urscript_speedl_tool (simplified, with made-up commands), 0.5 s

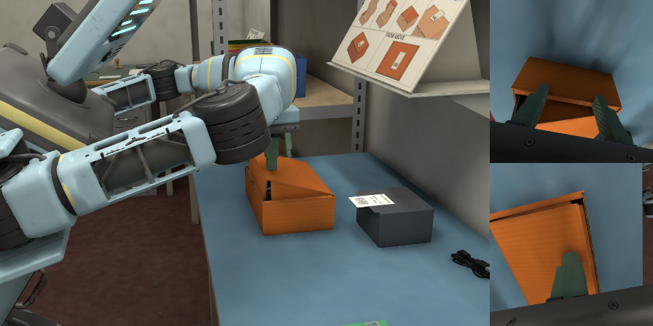R 47 346 994, 1 100 1, -99 1 -15, 0. L 63 389 1164, 9 93 -36, 99 -3 16, 60. Base. Camera 474, -1 32 95, 100 3 0

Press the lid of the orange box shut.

right: speedl(in_tool([0.000, 0.011, 0.086, -0.01, 0.00, 0.00]), a=5)
right: rq_move(255)
left: speedl(in_tool([0.000, 0.000, 0.000, 0.00, 0.00, 0.00]), a=5)
left: rq_move(115)
set_base([0.000, 0.000, 0.000])
